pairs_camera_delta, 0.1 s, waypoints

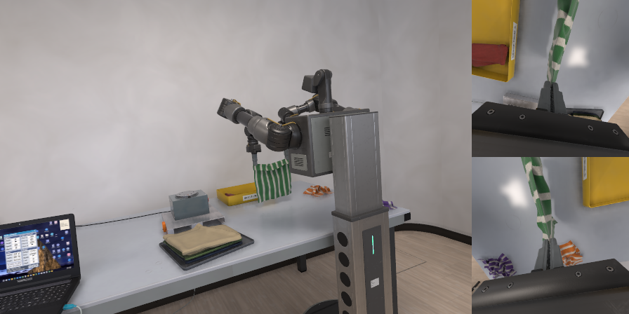R 335 5 1798, 11 99 12, -39 -7 92, 3. L 120 42 1710, 10 99 12, 38 7 -92, 3. Base. Camera 545, -11 -99 -12

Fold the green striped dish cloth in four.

R: position x=-4 y=+2 z=+12 rotation rx=+0.0 ry=-0.1 rz=-0.3 grip=+2 | L: position x=-5 y=+1 z=+11 grip=+3 | base forward=+0 left=+0 turn_left=+0.0
